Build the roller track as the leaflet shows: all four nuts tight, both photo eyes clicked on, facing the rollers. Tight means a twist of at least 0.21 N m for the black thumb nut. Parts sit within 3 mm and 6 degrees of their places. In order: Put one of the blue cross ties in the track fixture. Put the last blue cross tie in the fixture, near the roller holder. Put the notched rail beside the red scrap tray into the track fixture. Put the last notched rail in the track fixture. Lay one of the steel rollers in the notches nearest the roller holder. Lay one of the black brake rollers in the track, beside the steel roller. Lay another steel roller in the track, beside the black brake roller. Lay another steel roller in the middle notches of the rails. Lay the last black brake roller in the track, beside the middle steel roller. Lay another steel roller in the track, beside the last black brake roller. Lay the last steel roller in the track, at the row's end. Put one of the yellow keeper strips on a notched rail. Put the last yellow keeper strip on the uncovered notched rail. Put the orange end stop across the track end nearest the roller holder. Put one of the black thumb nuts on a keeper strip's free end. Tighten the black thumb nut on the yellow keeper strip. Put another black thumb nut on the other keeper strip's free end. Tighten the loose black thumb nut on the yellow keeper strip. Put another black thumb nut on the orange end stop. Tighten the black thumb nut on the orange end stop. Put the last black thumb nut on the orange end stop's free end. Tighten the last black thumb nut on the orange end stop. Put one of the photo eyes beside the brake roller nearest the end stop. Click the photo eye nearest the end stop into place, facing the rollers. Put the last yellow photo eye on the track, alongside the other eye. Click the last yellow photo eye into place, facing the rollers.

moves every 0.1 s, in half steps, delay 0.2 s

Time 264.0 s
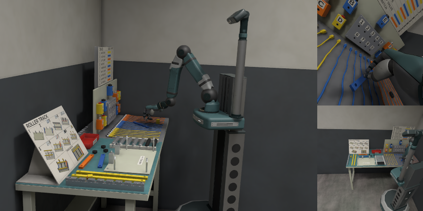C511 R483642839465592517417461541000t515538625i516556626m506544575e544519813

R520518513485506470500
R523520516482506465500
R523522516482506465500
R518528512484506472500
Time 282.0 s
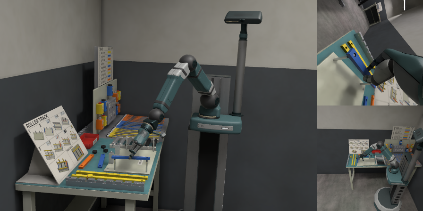C511 R474638624452588498478486403009t513529624i516561626m507545563e541530700

R500556500
R500558500500500500500
R500552500
R500536500
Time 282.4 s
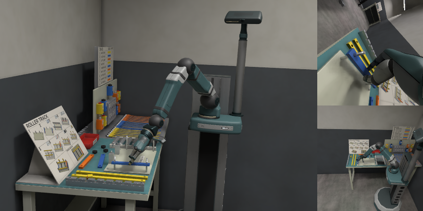C511 R474647624452588498478485404009t512529624i516561626m507545563e539534698

R500520500
hold
hold
R500502500
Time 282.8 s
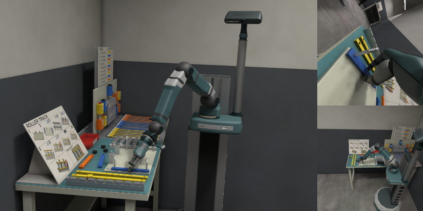C511 R474653624452588498478485404009t512529624i516561626m507545563e537539695

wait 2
Rt501505499i501494499
R500502500t500499500i500499500
Rt500497500i500502500
Rt500495500i499503499
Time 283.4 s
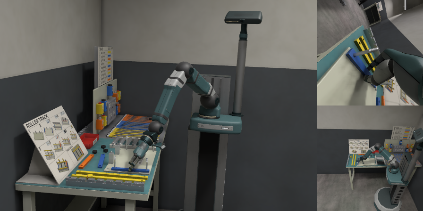C511 R474653624452588498478485404009t512530624i516562627m507545563e537539695

Rt501492500i499508499m500500502
Rt503492501i499507499m500501504
Rt505493501i500504500m500499504
Ri500500499m499500506
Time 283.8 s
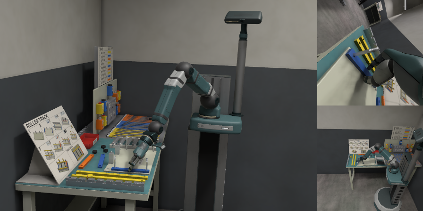C511 R474653624452588498478485404014t511527624i516566626m507545563e537539695

Rt506495501i500498500m499500505
Rm500500504
R502502501t507495501m500500502
R502496501m500500502
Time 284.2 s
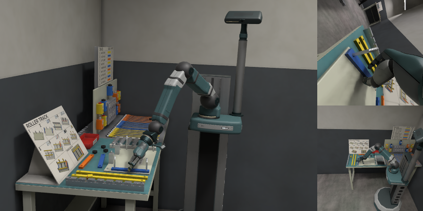C511 R473653624452588498478485404019t512523624i515569625m506545570e537539695

R503482500
R501466498
R501448498t500502500m500499501
R500434500t497505500
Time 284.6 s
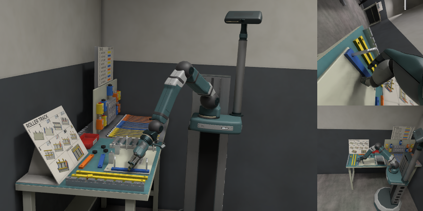C511 R474652625452588498478486404022t518520625i515569626m506545572e537538695

R500420500t496506500m500499501
R500410500
R500418500m500500501
R498438499
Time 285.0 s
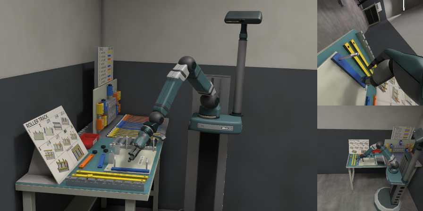C511 R474639624452588497478485404018t516523625i515569626m506544573e541531700

R498464499
hold
R499496502
hold
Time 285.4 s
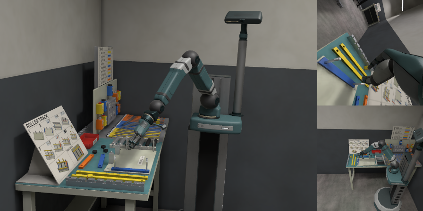C511 R474626624452588497478485404016t515525625i515568626m506544574e545524705

hold
hold
B496500503
B483500512
B467499524
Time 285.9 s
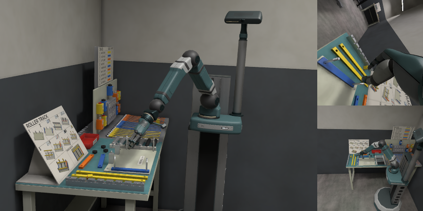C511 R474625624452588498478485404016t515525625i515568626m506544574e545524705

R503496505 B458499532
B459499531
B470499522
B487500513
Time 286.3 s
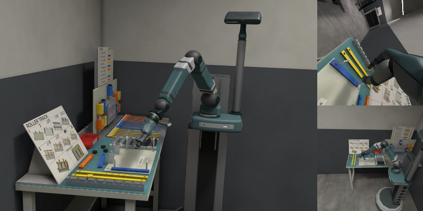C511 R483625629452588495483485403016t515525625i515568626m506544574e551524714

R498502496 B498500515
R499502494 B501500527
B500500537
B500500532
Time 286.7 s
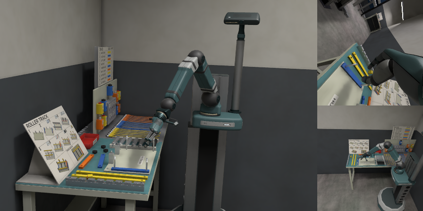C511 R492625631453588492488485402016t515525625i515568626m506544574e555524719

B500500516
R497502500
hold
hold
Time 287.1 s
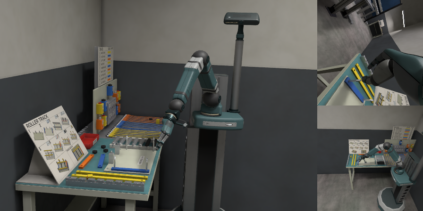C511 R505625624453588489496485401016t515525625i515568626m506544574e560524717

hold
hold
hold
R500500500
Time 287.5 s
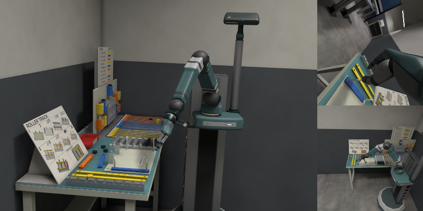C511 R505625624453588489496485401016t515525625i515568626m506544574e560524717

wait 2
R499500502
R489500504498506496500t500497500i500503500
R477498510496512492500
R459498519494520485500
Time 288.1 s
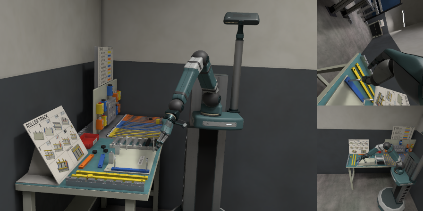C511 R504625624454588489496485401016t515525625i515569626m506544574e560524717

R444498525492528481500
R436498528491532480500
R433498529489532478500
R435500530489532478500
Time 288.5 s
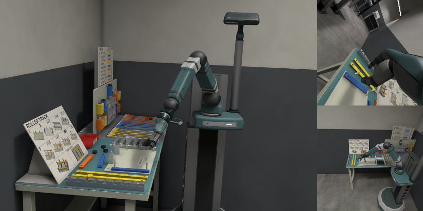C511 R496625628462592491478482404020t515522625i515571626m506544574e557525718

R435500530489532478500
R434500532489532478500
R434498532488534480500
R434498532488532480500
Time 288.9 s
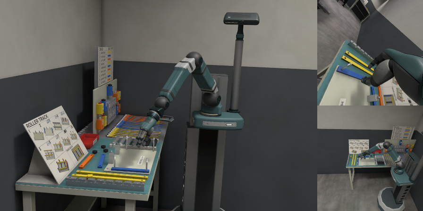C511 R483625634475596492454480413021t515522625i515571626m506544574e552526720

R433500533487532482500
R433500533487532482500
R435500533487532482500
R435500533487532482500
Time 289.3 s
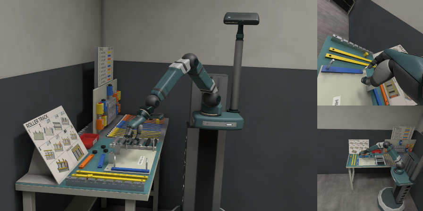C511 R471625640486598488433481428021t515522625i515571626m506544574e546529721

R435500533487532482500
R435500533485532483500
R435500533485532483500
R434500534487532484500
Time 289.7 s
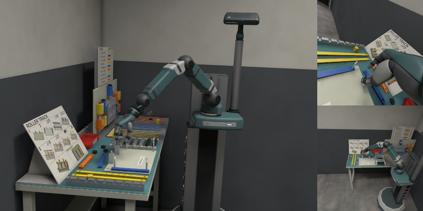C511 R458625646496598481416486448021t515522625i515571626m506544574e540532723

R437500534487532484500
R437500534484532485500
R437502534484532485500
R441508532486530486500
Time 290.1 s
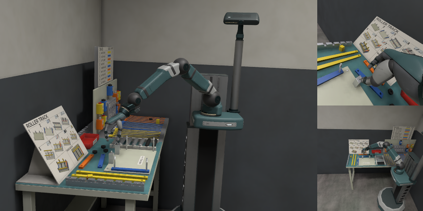C511 R446625652502596471405493469021t515522625i515571626m506544574e534536725

R446518529487528487500
R463546521491520493500
R479572514495510496500
R492574507498504499500
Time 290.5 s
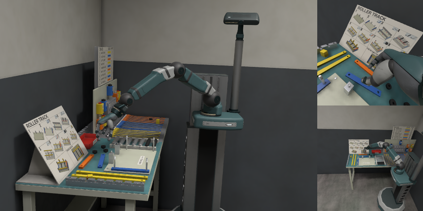C511 R434628657504592461400500490021t515522625i515571626m506544574e528542727

R495556503
R499530502
hold
hold
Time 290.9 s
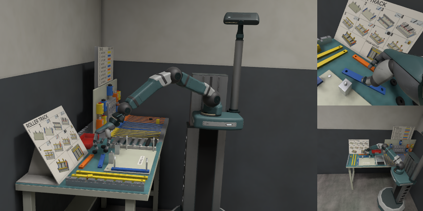C511 R432641658504592460400502493021t515522625i515571626m506544574e524549725

hold
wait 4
R500506500
R500532500
R498560499
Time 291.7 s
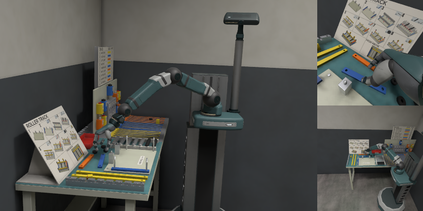C511 R433642658504592460400501493021t515522625i515571626m506544574e523550725

R498568499
R498556499
R502536501
R502522501
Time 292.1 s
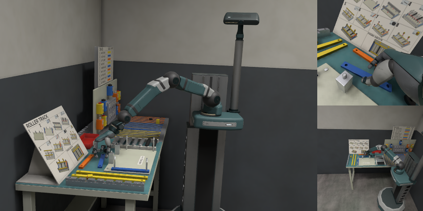C511 R432652658504592460400501493021t515522625i515571626m506544574e521556724

hold
R500508500500500500500t500500499
hold
hold
R502508501t500501500i499501500
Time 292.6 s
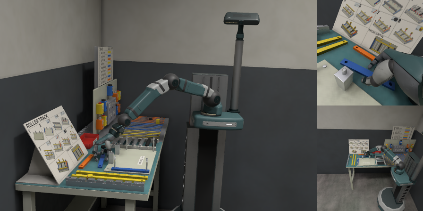C511 R432655658504592460400501493021t515522625i516571626m506544574e520559723

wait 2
Rt500505500i500495500
hold
Ri500494500
Rt500504500i500493499
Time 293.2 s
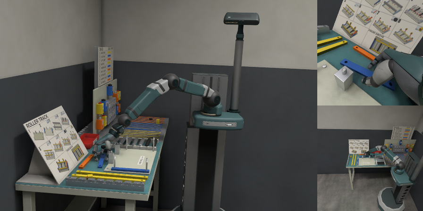C511 R432655658503591460400500493020t515522624i515571626m506544574e520559723

Rt500504500i500493499
Rt500499500i500492499
hold
Ri500494500
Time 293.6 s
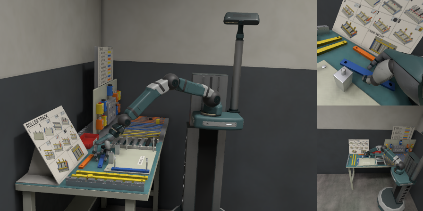C511 R432655658503591460400500493013t516528624i516567626m506544574e520559723

Ri500494500
Ri500493499
Ri501491499
Rt500502500i501494499
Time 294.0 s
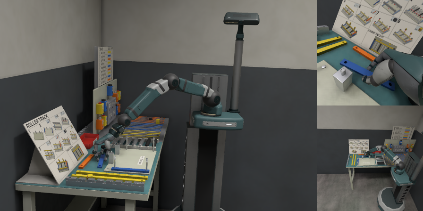C511 R432655658503591460400500493013t516526624i515563627m506544574e520559723

Rt500510498i502487496m500500498
Rt501517495i503480492m500500497
Rt502521493i504477490m500500497
Rm500500497
Rt501521494m500500497
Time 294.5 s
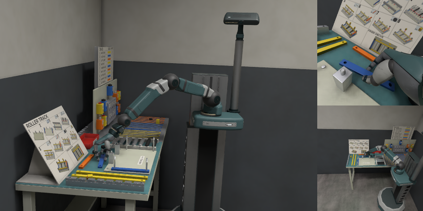C511 R432655658503591460400500493009t516528624i516559626m506544573e520559723

Rt501520494m500500497
Rt502519495i500478491m500500497
R503502500t502516496i499481493m500500497
R503496500t502513497i498483494m500500497
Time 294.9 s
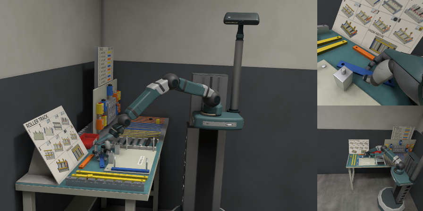C511 R432656658503592460400501493008t516529624i520559626m506544569e520559723

R501478498t502511497i499484494m500500497
R500454500t503511497i501486495m500500497
R500422500t502510497i502489496m500501498
R502398501t501508499i501493498
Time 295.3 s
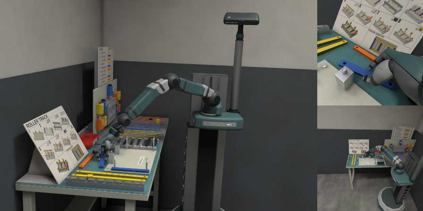C511 R432654658504592460400501493009t516528624i516559626m506544565e521558723

R509394507t501509498i501492497
R522406515t501510498i501491497
R540430527t501511497
R560450540i501490497
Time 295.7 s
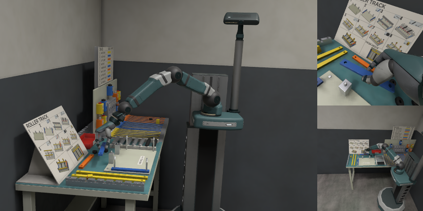C511 R433636658503592460400501493011t516527625i516559626m506545563e525547726

R579474555
R591490562i502490497
R582500555501502498500
R563500540
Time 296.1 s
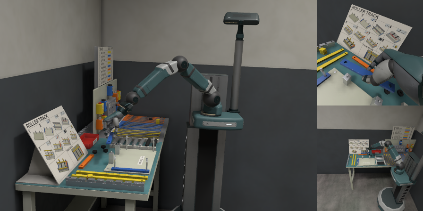C511 R444625666503592460400500493010t516527624i516559626m506545563e534531732

R534500522
R514502508
hold
hold
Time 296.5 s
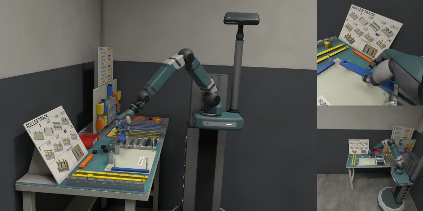C511 R457625675503591460400501494010t516527624i516559626m506545563e542522737

hold
R501498498500500500500
B503500501
B509500504
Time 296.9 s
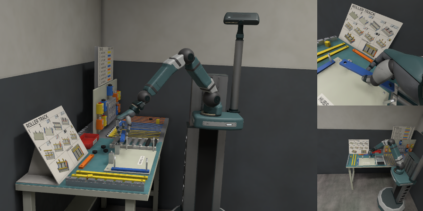C511 R457625675503592460400501494010t516527624i516559626m506545563e542522737

R500500500 B518500509
B527500513
B536501517
B544501521
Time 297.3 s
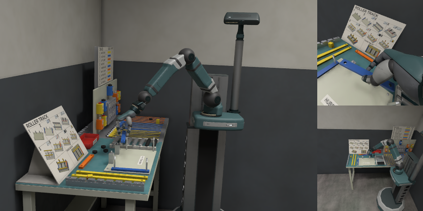C511 R459625669504592460400501492010t516527624i516559626m506545563e542522733

R502500497 B551501524
B557501526
B563502530
B567502533
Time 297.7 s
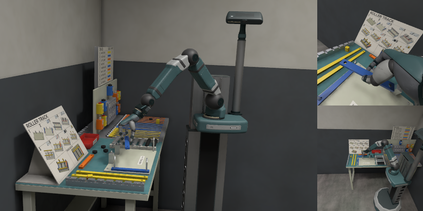C511 R466625643507592460401501486010t516527624i516559626m506545563e545522714

B571502534
B574502534
B575503535
B576503536
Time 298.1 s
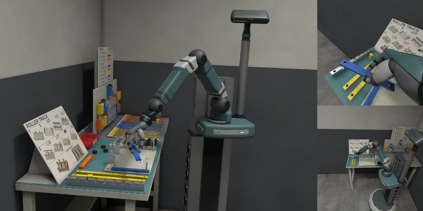C511 R480625604510592461403501477010t516527624i516559626m506545563e552522684

B574503534
B573502533
B569502532
B565502531
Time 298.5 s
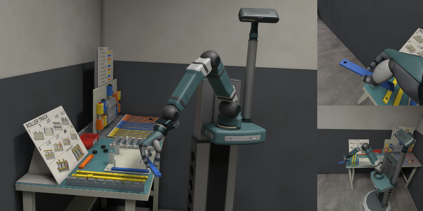C511 R500625563514592462405501467010t516527624i516559626m506545563e563522649

B560502529
B555502525
B548501521
B540501517
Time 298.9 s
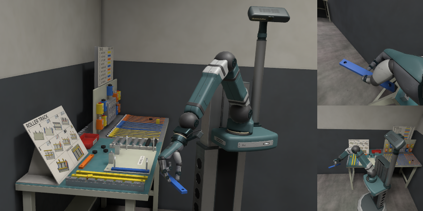C511 R520625530517592464409501459010t516527624i516559626m506545563e576522621

R499498502 B532501514
B523501511
B515500506
hold
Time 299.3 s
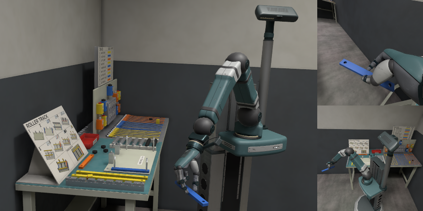C511 R533625511519592465411501455010t516527624i516559626m506545563e585522603

B504500497
B507500490
B514500481
B520500472
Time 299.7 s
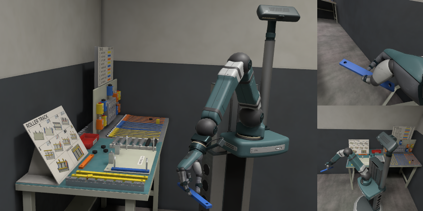C511 R533625509519592464411501455010t516527624i516559626m506545563e587522599

R497500500 B526499462
B532499453
B537499447
B542498441
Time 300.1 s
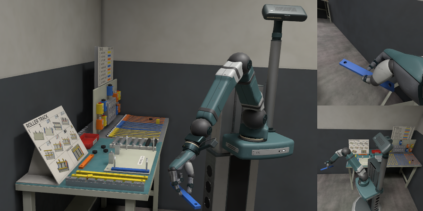C511 R524625508516592463407501463010t516527624i516559626m506545563e585522594

R500500500 B546497433
B550497428
B553496425
R500500500 B556496419
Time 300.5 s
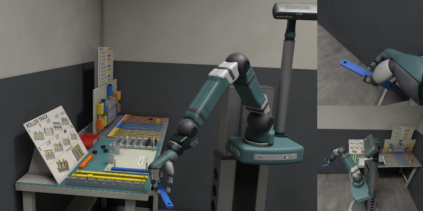C511 R505625508509592461402501479010t516527624i516559626m506545563e580522584

R499500502 B559495416
B561495414
B562495412
B563494412
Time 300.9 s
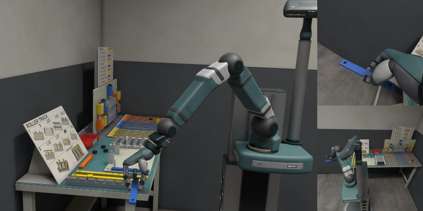C511 R481625515500592460400501502010t516527624i516559626m506545563e571522571

B563494411
B563494412
B562495415
B562495416
